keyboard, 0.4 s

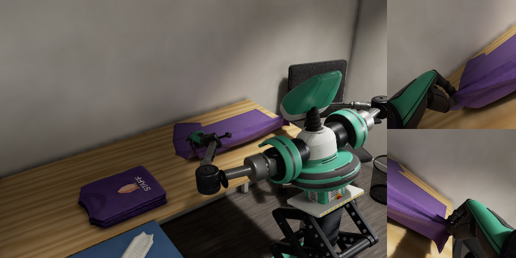R 493 1102 2036, -26 88 39, -47 -47 75, 0, tips 16 38 125, 23 53 127, 2 50 126, -12 47 122, -27 49 110. L -22 1100 1726, -26 88 39, 45 47 -76, 2, tips 17 -35 125, 22 -52 126, 9 -51 127, -12 -47 122, -28 -87 110. Base. Camera 1209, -2 50 86, 100 4 0

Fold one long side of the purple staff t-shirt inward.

R> d15 f26 s26 k1 l1 L> d16 f27 s27 k1 l1 x2
